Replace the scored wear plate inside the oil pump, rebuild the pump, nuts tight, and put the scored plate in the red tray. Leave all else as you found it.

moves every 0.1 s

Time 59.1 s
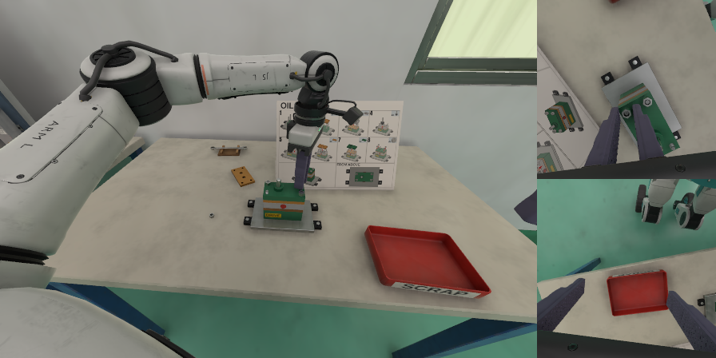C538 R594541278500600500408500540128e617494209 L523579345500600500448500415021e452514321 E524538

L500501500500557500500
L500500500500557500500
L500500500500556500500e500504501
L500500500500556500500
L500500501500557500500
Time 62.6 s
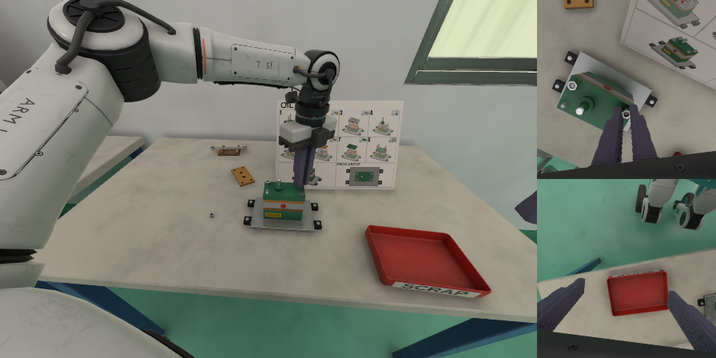C538 R594541278500600500408500540128e617493209 L523579345500600500577500563012e454504316 E524538

L500500500500443500500
L500500500500448500510
L500500500500468500509
L500500500500489500500
hold
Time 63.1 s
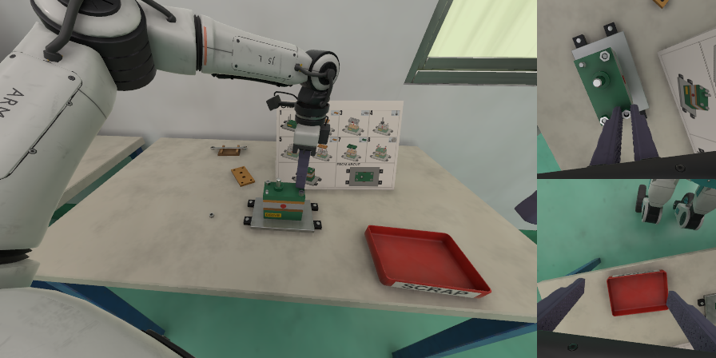C538 R594541278500600500408500540128e617493209 L523579345500600500526500596014e455499314 E524538

hold
hold
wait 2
L500500500500524500500
L500500500500549500500
L499500500500556500500
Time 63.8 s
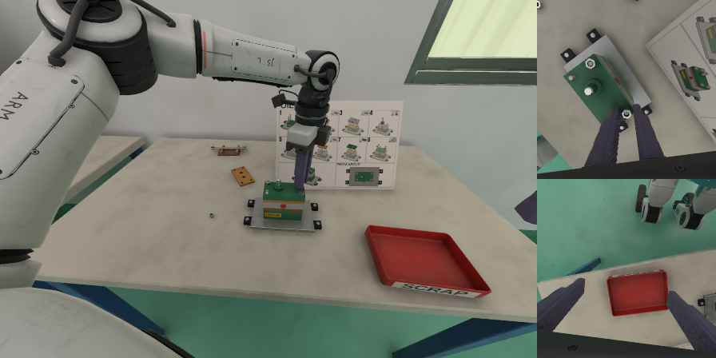C538 R594541278500600500408500540128e617494209 L523579344500600500560500580021e454502315 E524538

L500500500500556500500
L500500500500557500500e498507504
L500500501500557500500
L500500500500556500500
L500501500500556500500
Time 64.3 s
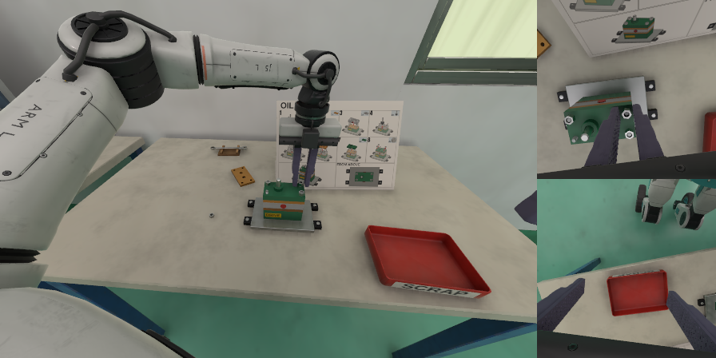C538 R594541278500600500408500540128e617494209 L523579345500600500599500485021e453507318 E524538

L500500500500557500500
L500500500500557499500
L500500500500556499500e498506503
L500500500500556500500
L500500500500557500500
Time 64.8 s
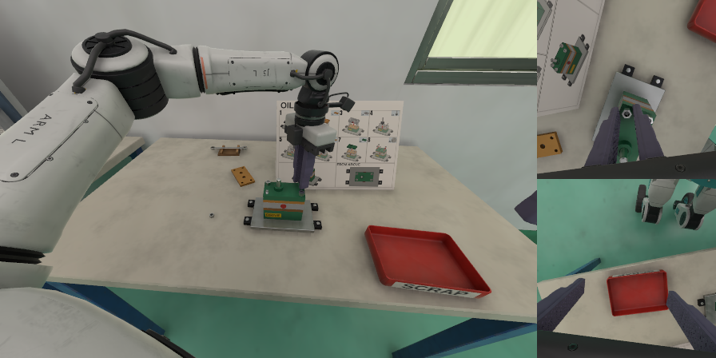C538 R594541278500600500408500540128e617494209 L523579345500600500532500405021e452511320 E524538

L500500500500557500500
L500501500500556500500
L500500500500556500500e500504501
L500500500500557500500
L500500500500557500500
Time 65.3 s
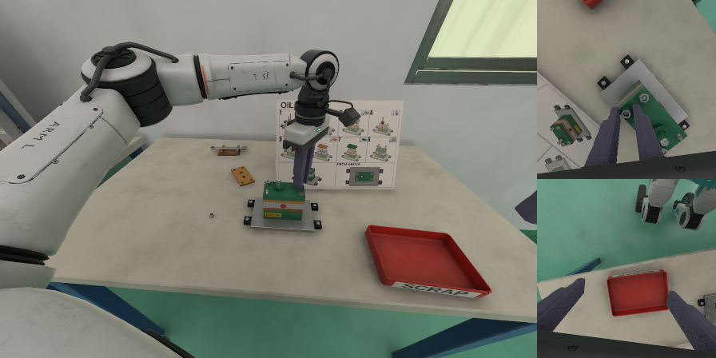C538 R594541278500600500408500540128e617493209 L523579345500600500430500428021e452515321 E524538

L500500500500556500500
L500500500500556500500
L500500500500557500500
L500500500500557500500e500503501
L500500500500556500500
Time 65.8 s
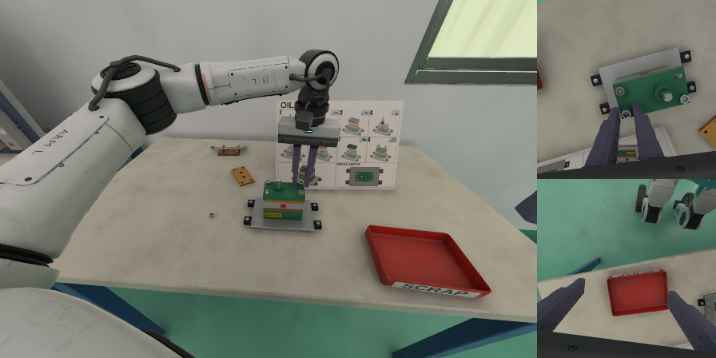C538 R594541278500600500408500540128e617493209 L523579345500600500404500529021e451518322 E524538

L500500500500552500479
L500501500500532500500
L500500500501511500500
hold
L499500500500496500500
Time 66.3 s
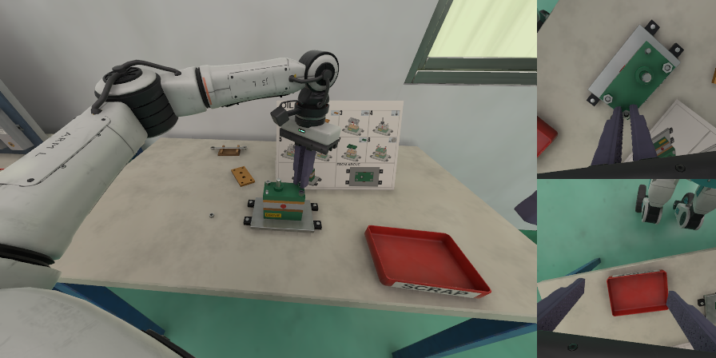C538 R594541278500600500408500540128e617494209 L523579345500600500430500572012e451520323 E524538

L499500500500476500500
L499500500500454500500
L500500500500444500500e501492498
L500500500500443500500
L500500500499443500500
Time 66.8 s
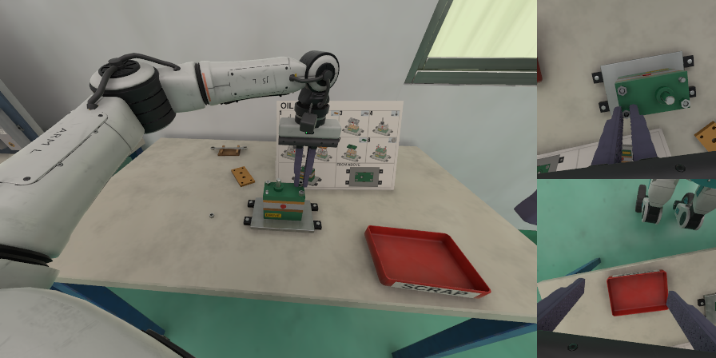C538 R594541278500600500408500540128e617494209 L523579345500600500400500499012e451517322 E524538

L499500500499444500500
L499500500500444500500
L499500500500443500500e500492497
L500500500500443500500
L500500500500443500500
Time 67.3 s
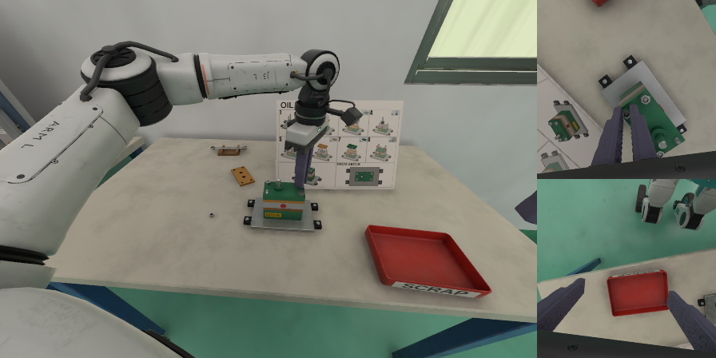C538 R594541278500600500408500540128e617494209 L523579345500600500445500416012e452514321 E524538

L500500500500444500500
L500500500500444500500
L499500500500443500500e500491497
L499500500500443500500
L500500500500444500500
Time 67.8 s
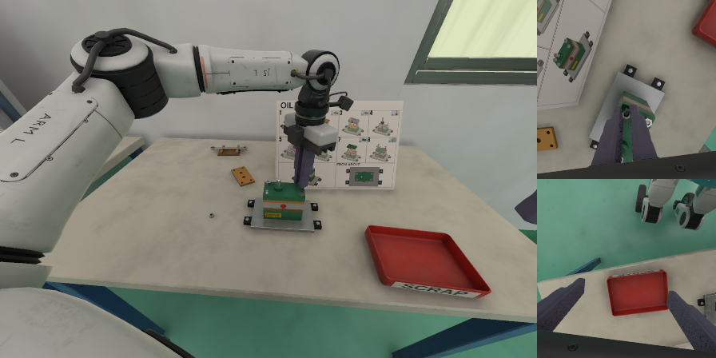C538 R594541278500600500408500540128e617493209 L523579345500600500549500413012e452510319 E524538

L500500500500444500500
L500500500500443500500e501490495
L500500500500443500500
L500500500500443500500
L500500500500444500500
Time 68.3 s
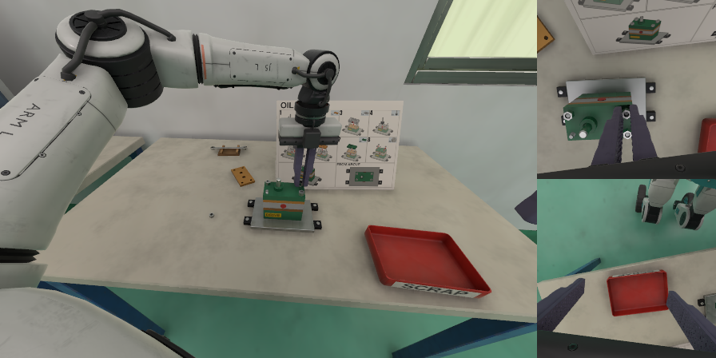C538 R594541278500600500408500540128e617494209 L523579345500600500599500514012e453505317 E524538

L500500500500444500500
L500500500500443500500e503488493
L500500500500443500500
L500500500500448500510
L500500500500468500509
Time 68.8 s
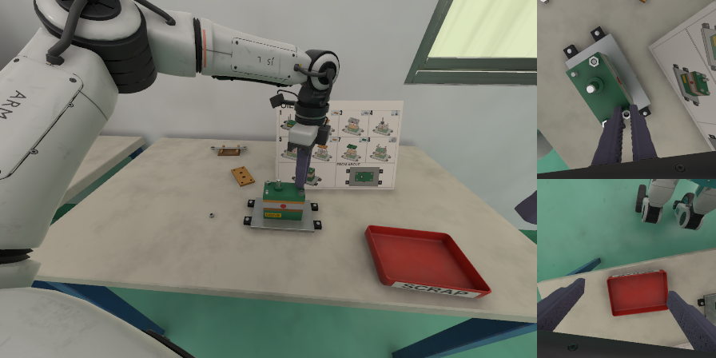C538 R594541278500600500408500540128e617494209 L523579345500600500536500593012e455500314 E524538

L500500500500489500500
hold
L499500500500504500500
L500500500500525500500
L500500500500546500500
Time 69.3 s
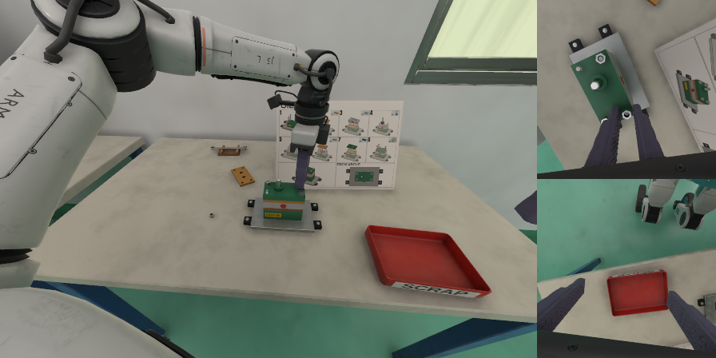C538 R594541278500600500408500540128e617494209 L523579344500600500542500591021e455501314 E524538

L500500501500555500500
L500500500500556500500
L500500500500556500500
L500500500500557500500e498506503
L500500500501557500500
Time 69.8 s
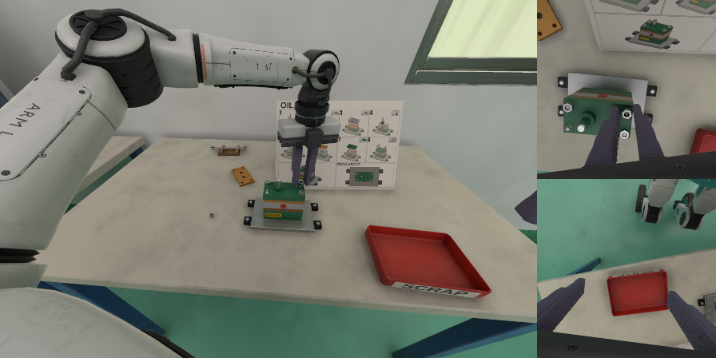C538 R594541278500600500408500540128e617494209 L523579345500600499598500517021e453506317 E524538

L500500500501557500500
L500500500500556500500
L500500500499556500500
L500500500500557500500
L500500500500557500500
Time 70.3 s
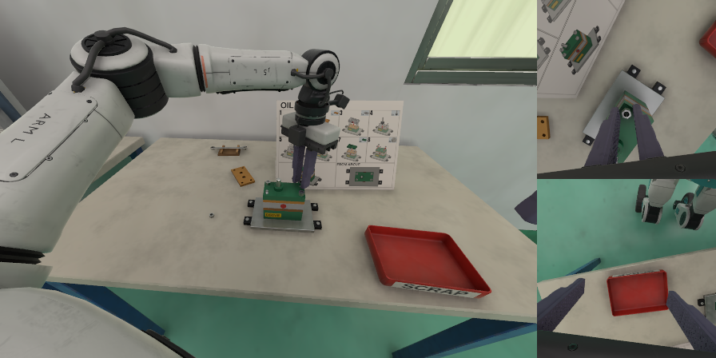C538 R594541278500600500408500540128e617494209 L523579345500600500551500414021e452511320 E524538

L500500500500556500500e499505502
L500500500500556500500
L500501500500557500500
L500501500500557500500
L500500500500556500500
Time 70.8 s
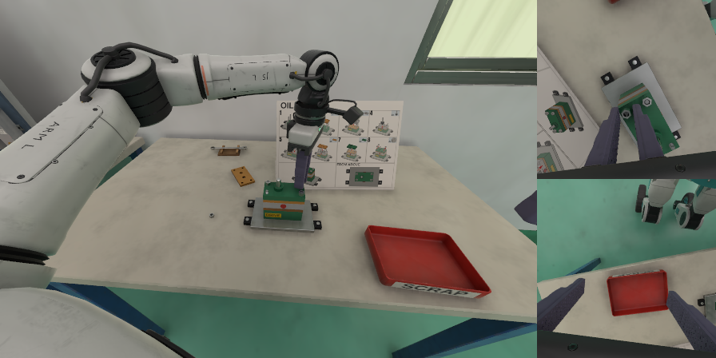C538 R594541278500600500408500540128e617494209 L523579345500600500448500415021e451515321 E524538

L500500500500556500500
L500500500500557500500e501503501
L500500500500557500500
L500499500500556500500
L500500500500556501500
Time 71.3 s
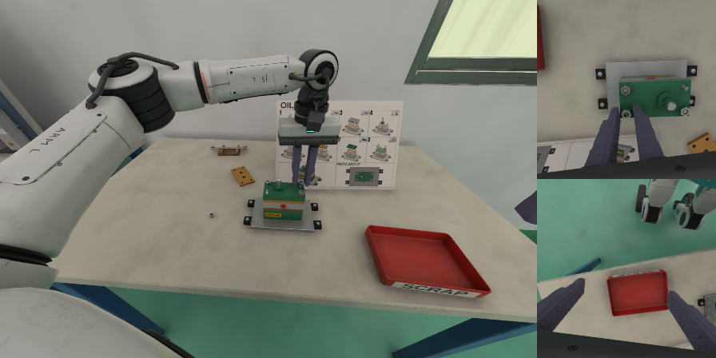C538 R594541278500600500408500540128e617494209 L523579345501600500400500496021e451518322 E524538

L500500500500557501500
L500501500500553500479
L500500500500532500500
L500500500500511500500
hold
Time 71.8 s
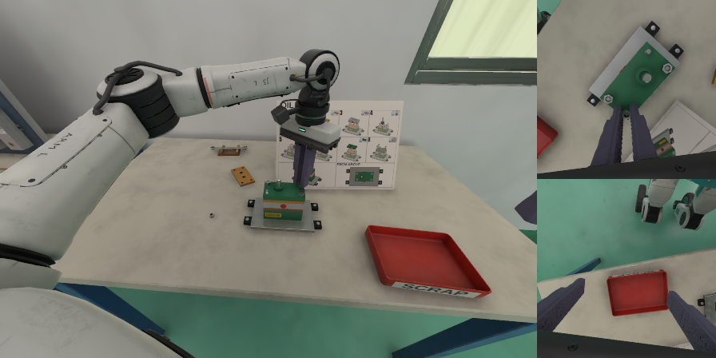C538 R594541278500600500408500540128e617493209 L523579344500600500430500572012e452520323 E524538

hold
hold
L500500501500475500500e499493498
L500500501500451500500
L500500501501444500500
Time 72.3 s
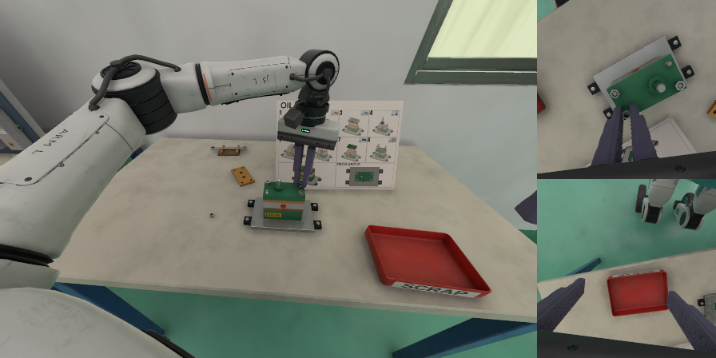C538 R594541278500600500408500540128e617494209 L523579345500600500405500532012e452518322 E524538

L500500501500443500500
L500500501500443500500
L499500501500443500500
L499500501500443500500
L499500501500444500500e500492498
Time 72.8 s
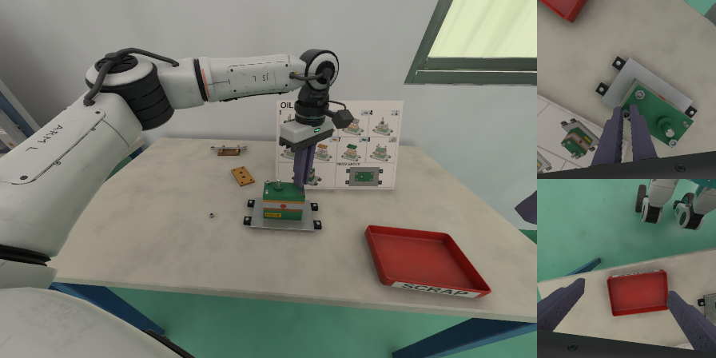C538 R594541278500600500408500540128e617494209 L523579344500600500428500430012e451516322 E524538

L499500501500444500500
L499500500500443501500
L499500500500443501500
L499500500500444500500
L499500500500444500500e501490496
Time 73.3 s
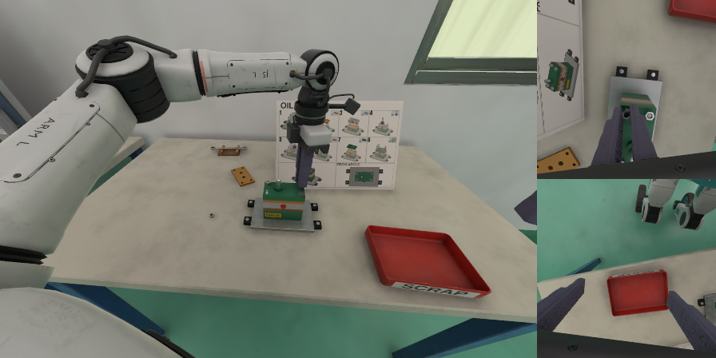C538 R594541278500600500408500540128e617494209 L523579345501600500528500404012e451512320 E524538

L499500500499443500500
L499500500499443500500
L499500500500444500500
L499500500500444500500
L499500499499443500500
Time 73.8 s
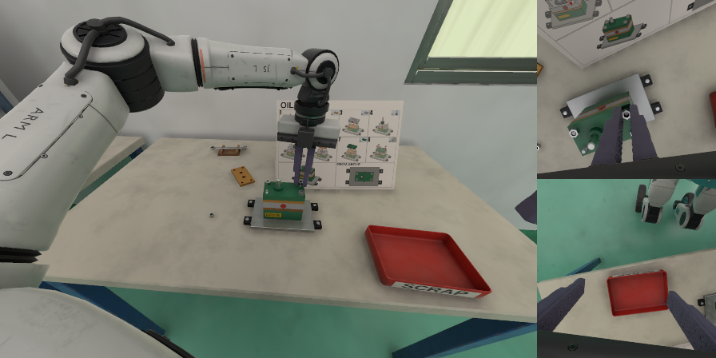C538 R594541278500600500408500540128e617493209 L523578345500600500598500481012e452508318 E524538

L499500499499443500500e504489495
L500500499499444500500
L500500499500444500500
L500500499500443500500
L500500499499443500500
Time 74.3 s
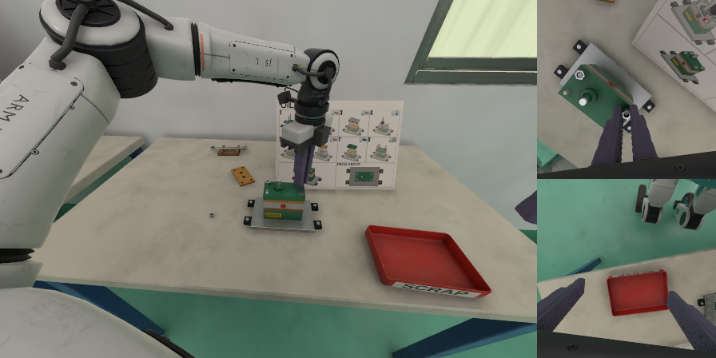C538 R594541278500600500408500540128e617493209 L523578345500600501562499579012e454502316 E524538

L500500500499448500510
L500500500499468500509
L500500500500489500500
hold
L500500500500504500500
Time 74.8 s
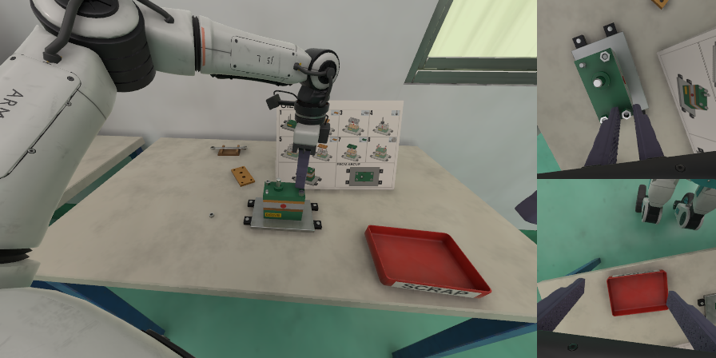C538 R594541278500600500408500540128e617493209 L523578345500600500527499596021e455500314 E524538

L500500500500524500500
L500500500500546500500
L500500500500555500500e498507505
L500500500500557500500
L500500500500557500500
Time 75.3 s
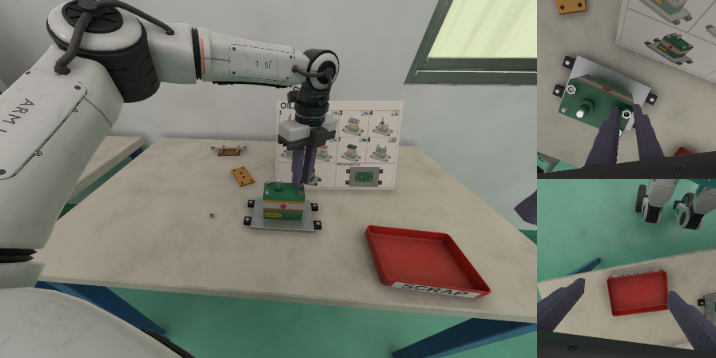C538 R594541278500600500408500540128e617494209 L523579345500600500593500538021e453504316 E524538

L500501500500556500500
L500500500500556500500
L500500500500557500500
L500500500500557500500
L500500500500556500500e499505502
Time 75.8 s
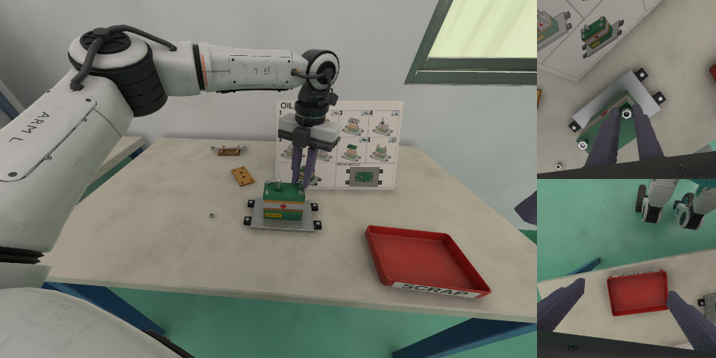C538 R594541278500600500408500540128e617494209 L523579344500600500576500435021e452510319 E524538

L500500500500556500500
L500500500500557500500
L500500500500557500500
L500500501500556499500
L500500500500556500500
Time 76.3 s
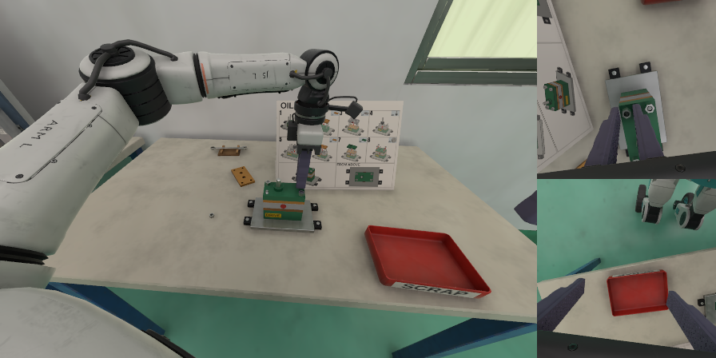C538 R594541278500600500408500540128e617494209 L523579345500600500478500402021e452514321 E524538

L500500500500557500500e500504501
L500500500500557500500
L500500500500556500500
L500500500500556500500
L500501500500557500500
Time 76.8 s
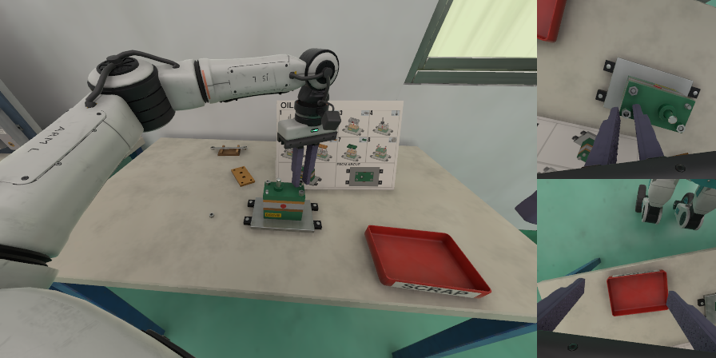C538 R594541278500600500408500540128e617494209 L523578345500600500407500464021e451517322 E524538

L500500500500557500500
L500500500500556500500e501503501
L500500500500556500500
L500500500501553500479
L500500500501533500500
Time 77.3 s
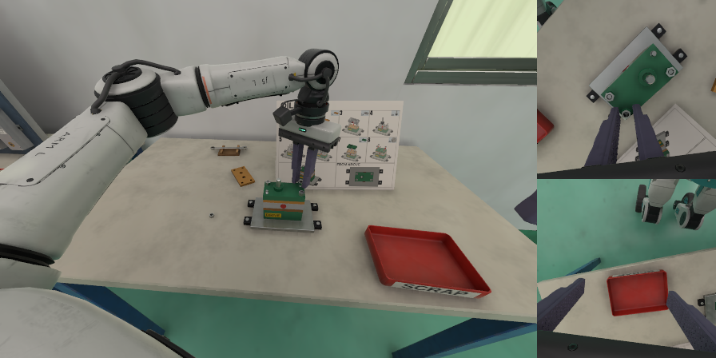C538 R594541278500600500408500540128e617494209 L523579345500600500423500564021e451520323 E524538

hold
hold
hold
hold
L499500500500496501500
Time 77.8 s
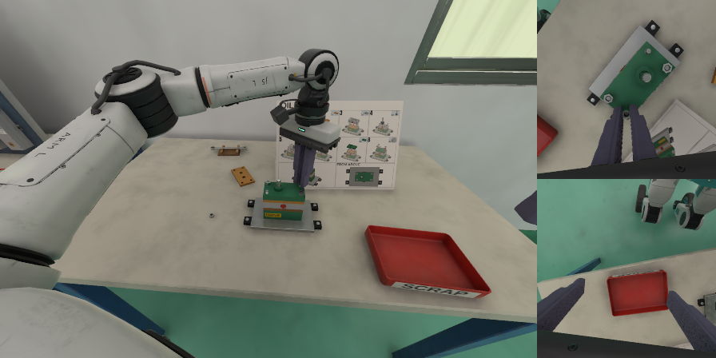C538 R594541278500600500408500540128e617494209 L523579345500600500429500571012e451520323 E524538

L499500500500477501500
L499500500500456500500
L500500500500447500500e500493498
L500500500499446500500
L500500500499446500500
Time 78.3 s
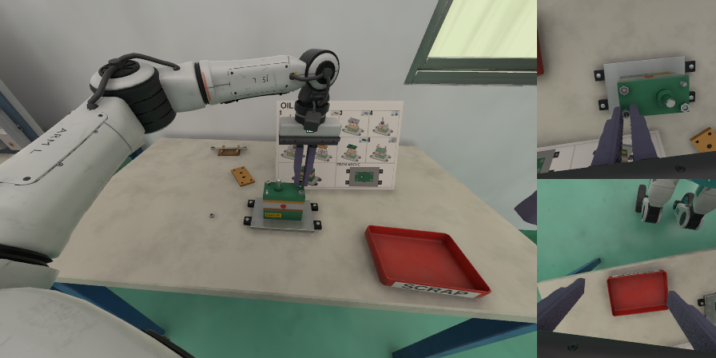C538 R594541278500600500408500540128e617494209 L523579345500600500400500502012e451518322 E524538

L499500500500445500500
L499500500500445500500
L499500500500446500500e502492498
L500500500500446500500
L500500500500445500500
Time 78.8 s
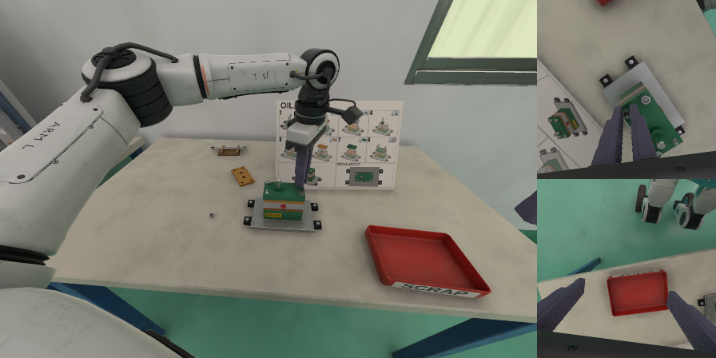C538 R594541278500600500408500540128e617494209 L523578345500600500458500409012e451514321 E524538

L499500500500445500500
L499500500500446500500
L499500500500446500500e501491497
L500500500500445500500
L500500500500445500500
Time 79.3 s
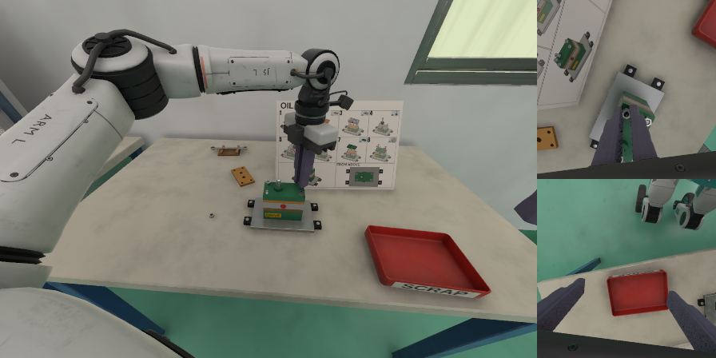C538 R594541278500600500408500540128e617494209 L523578345500600500549500413012e452511320 E524538

L500500500500446500500
L499500500500446500500
L499500500500445500500e502490495
L500500500500445500500
L500500500500446500500
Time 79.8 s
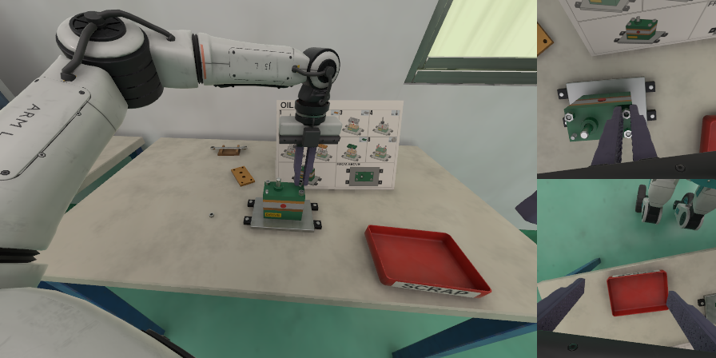C538 R594541278500600500408500540128e617493209 L523578345500600500600500499012e453506318 E524538

L500500500500446500500
L500500500500445500500
L500499500500445500500e503488494
L500498500500446500500
L500497500500446500500
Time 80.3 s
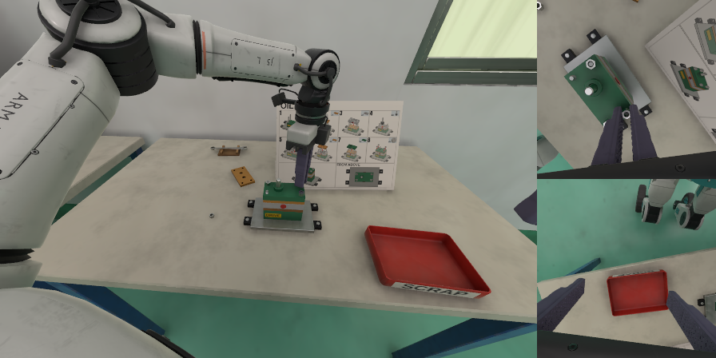C538 R594541278500600500408500540128e617494209 L523578345500600500551500586012e454501315 E524538

L500496500500449500500
L500497500500469500500
L500500500500490500500
L500500500500498500500
hold
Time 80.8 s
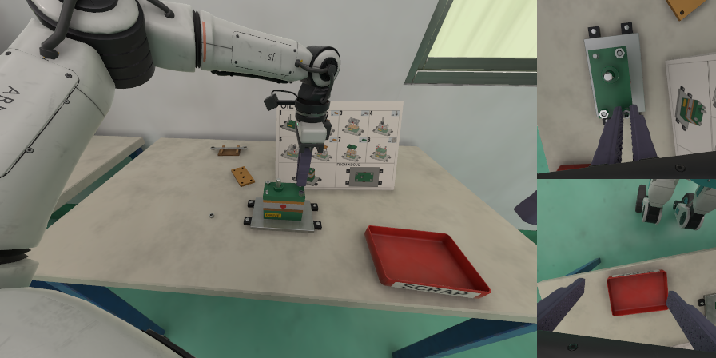C538 R594541278500600500408500540128e617494209 L523577345500600500503500600012e455499313 E524538

hold
L497490500500507500500
L493480501500515500500
L480479502500527500500
L466484503500539500500
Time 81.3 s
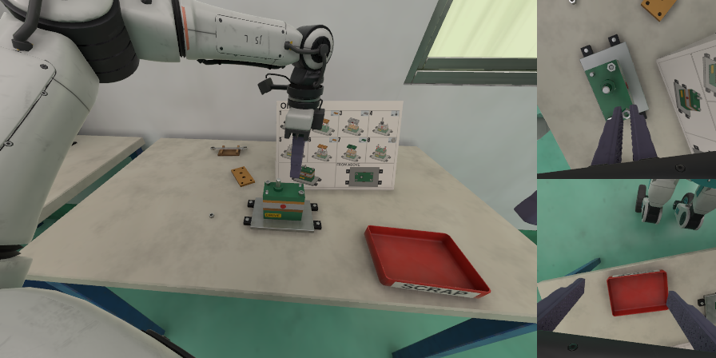C538 R594542278500600500408500540128e617494209 L519571345500600500527500596012e450497313 E524538

L457493504500546500500
L454501504500548501500
L454508504499549501500e458511501
L455514504499549501500e459514499
L457520504500549500500e461518499
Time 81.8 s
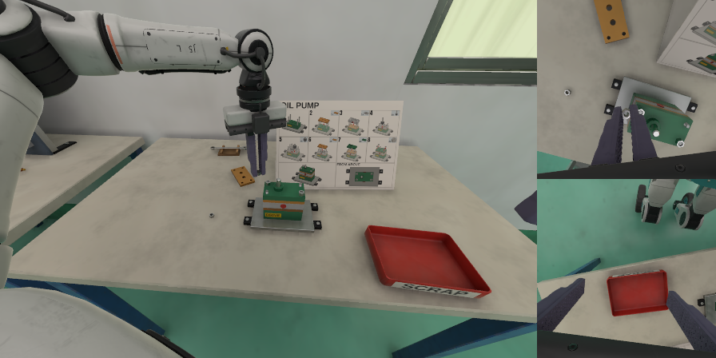C538 R594541278500600500408500540128e617494209 L494572347500600500593500537012e426502314 E524538

L460525504500549500500
L465531503500549501500
L470535503500548501500
L477539503500548500500
L483541502500547500500e486520500
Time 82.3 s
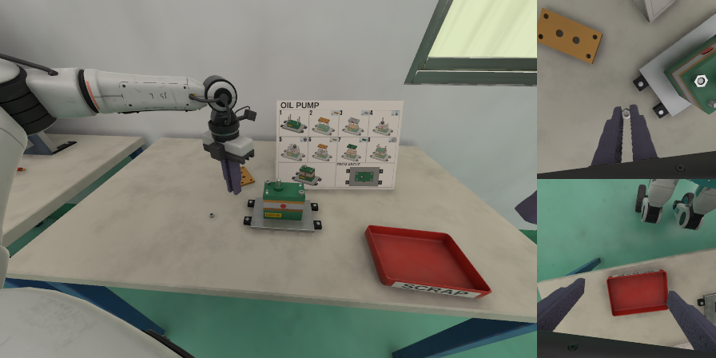C538 R594541278500600500408500540128e617494209 L475592349500600499580500439012e410515313 E524538

L489538501501541500500e492516501
L495532500501533500500e496513502
L498525500500520500500
L500517500500507500510
L500508500
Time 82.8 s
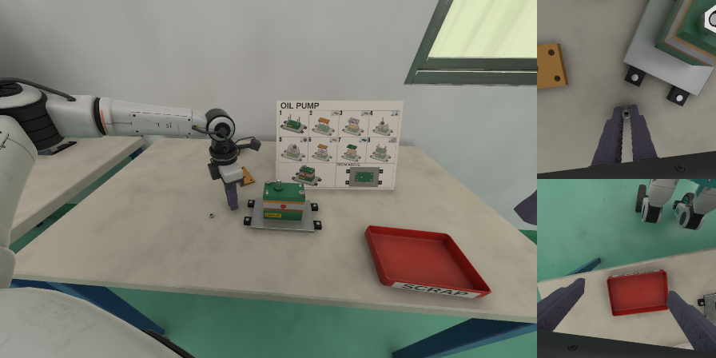C538 R594541278500600500408500540128e617494209 L472606349500600500548500412012e408522314 E524538

hold
L500502500
hold
hold
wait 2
L500488500500503500500
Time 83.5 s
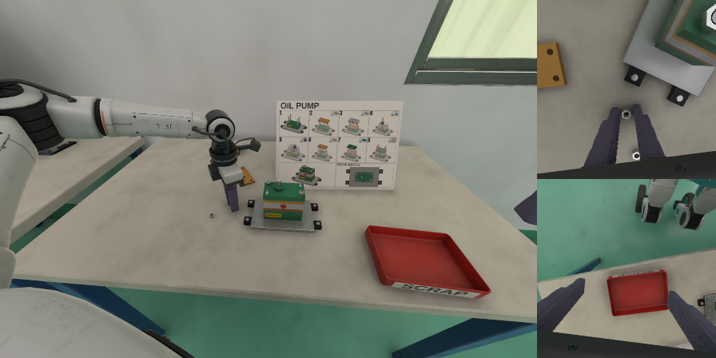C538 R594541278500600500408500540128e617494209 L472607349500600500548500413022e408523315 E524538

L501475500500509500500
L502467499500524500500
L505465499500540500500
L509465498500547500500e506487499
L513466496500548500500
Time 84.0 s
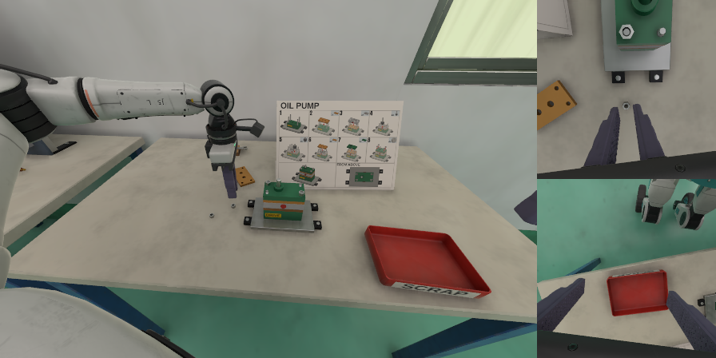C538 R594541278500600500408500540128e617494209 L474592349500600500505500400022e408517313 E524538

L518468495500548501500
L522471494500548501500
L526475493500548500500
L528479492500548500500e524490506
L530482491500548501500e527490506
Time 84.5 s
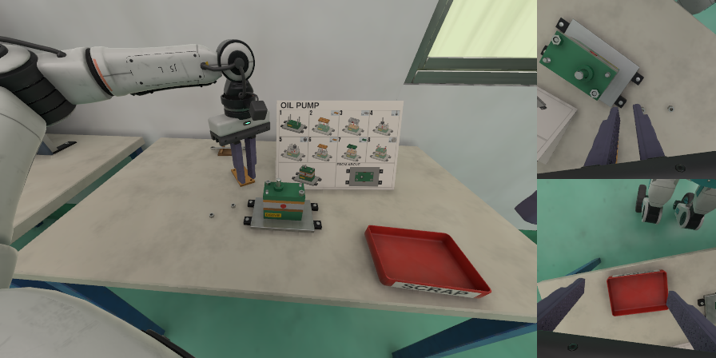C538 R594541278500600500408500540128e617493209 L488574345500600500417500444022e418512316 E524538

L533484491500548500500e528493506
L534488491500548500500e529496506
L535492491500548500500e531498506
L535495490500548500500
L535497490500547500500
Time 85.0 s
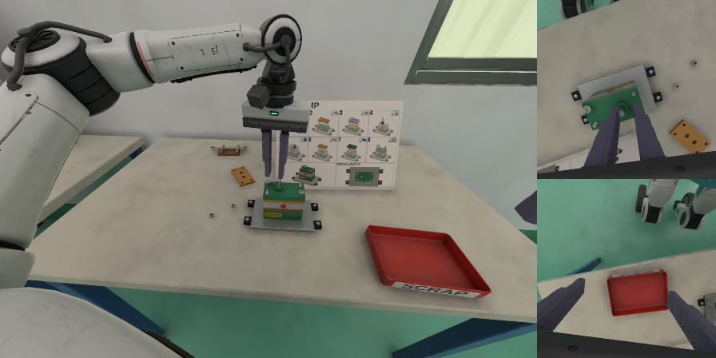C538 R594541278500600500408500540128e617493209 L505568340500600500403500524022e435510319 E524538

L535501491500547500500
L533505491500545500500
L524510493500536499500e520505502
L515513496500526499500
L507509499501514499500
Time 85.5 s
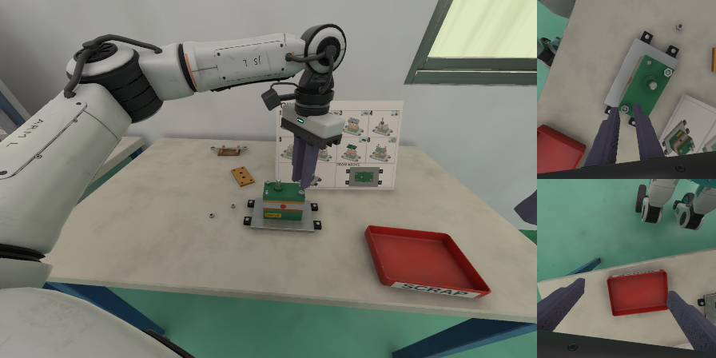C538 R594541278500600500408500540128e617494209 L522572336500600500452500588022e449513321 E524538

hold
L500500500500500500500
hold
hold
L500509499500501500500
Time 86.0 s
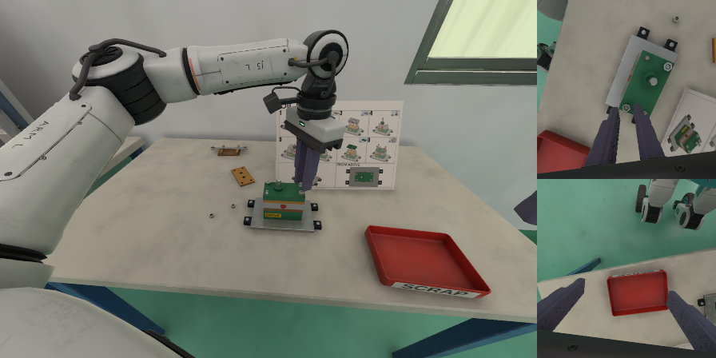C538 R594541278500600500408500540128e617494209 L522573336500600500456500590022e449514321 E524538

L500517499
L499518500
L500514500500500500478
L500507500
L500502500
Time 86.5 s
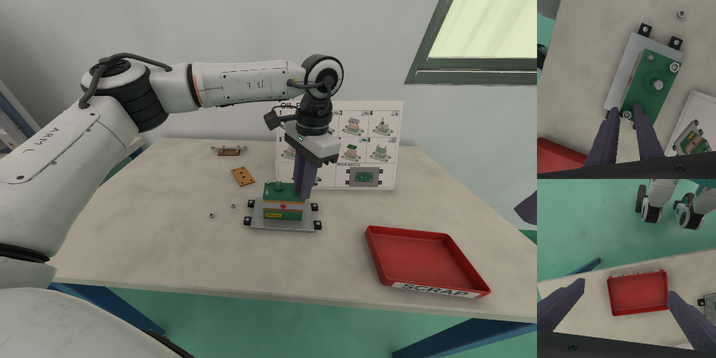C538 R594541278500600500408500540128e617494209 L522580335500600500457500590022e448517322 E524538

hold
hold
hold
L500500500500496500500
L500500500500477500500
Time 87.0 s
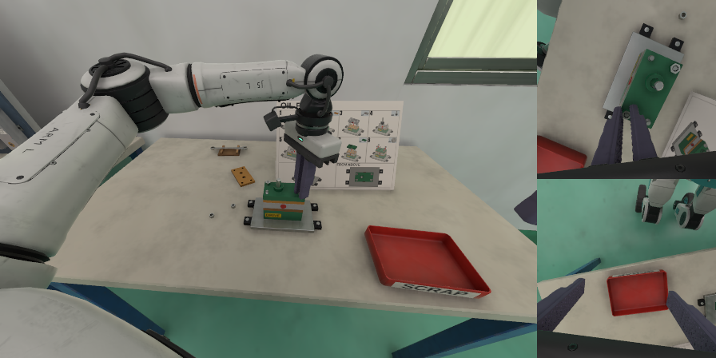C538 R594541278500600500408500540128e617494209 L522580335500600500450500587012e448517322 E524538

L500500500500456500500
L500500500500447500500e500492497
L500500500500446500500
L500500500500446500500
L500500500500446500500
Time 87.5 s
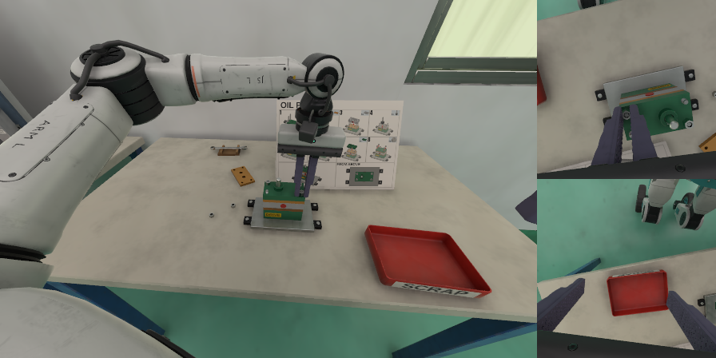C538 R594541278500600500408500540128e617493209 L522580335500600500401500515012e448514321 E524538

L500500500500446500500e500490497
L499500500500446500500
L499500500500446500500
L499500500500445500500
L499500500500445500500e501490495
